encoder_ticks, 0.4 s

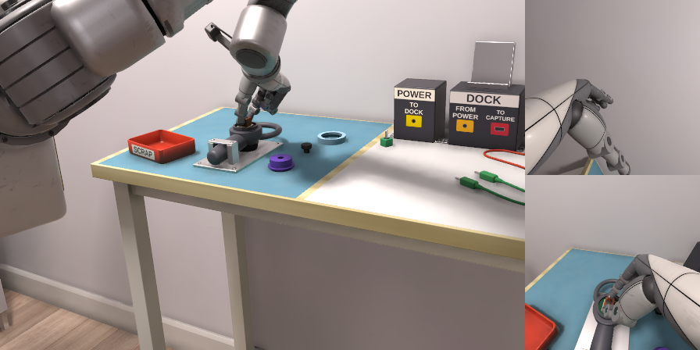R joints 112 43 -108 111 -126 25 -61, 546 75 870, -14 51 -85, 97 25 0, 5, tips 16 35 134, 17 63 135, 7 49 67, -11 47 60. L joints -11 43 73 126 -100 69 -90, 386 531 1107, 84 -54 4, -54 -83 17, 104, tips 9 10 133, 25 -112 135, 6 -113 135, -11 -113 131. Torso joints 568. Base. Camera -121 -846 1185, 56 75 -36, 78 -62 -7
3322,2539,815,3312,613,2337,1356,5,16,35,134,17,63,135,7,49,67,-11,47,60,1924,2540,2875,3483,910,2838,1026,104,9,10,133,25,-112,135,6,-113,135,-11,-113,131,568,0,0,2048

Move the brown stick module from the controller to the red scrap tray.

3376,2539,795,3316,662,2323,1354,0,16,43,131,18,54,133,7,49,66,-11,47,60,1924,2540,2875,3483,911,2838,1026,104,9,10,133,25,-112,135,6,-113,135,-11,-113,131,568,0,0,2048
